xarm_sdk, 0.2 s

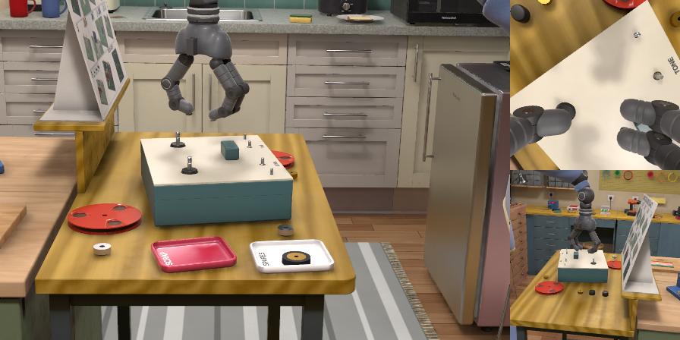R 745 -92 140, 0 -1 -100, -96 26 -1, 43, tips 0 -33 159, 15 32 160, -15 32 160. Base. Camera 355 1443 512, 18 -94 -29, -98 -19 2
arm.set_servo_cartesian([744.6, -91.8, 140.5, -179.6, -0.5, -105.3])
arm.set_gripper_position(242)
arm.move_thumb(0.0, -33.5, 158.8)
arm.move_index(15.2, 32.3, 159.9)
arm.move_middle(-15.2, 32.5, 160.1)
base.move(0.0, 0.0, 0.0)

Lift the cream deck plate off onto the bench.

arm.set_servo_cartesian([704.2, -56.2, 140.3, -180.0, -0.1, -84.3])
arm.move_thumb(0.0, -33.3, 158.8)
arm.move_index(15.2, 32.2, 159.8)
arm.move_middle(-15.2, 32.9, 160.2)
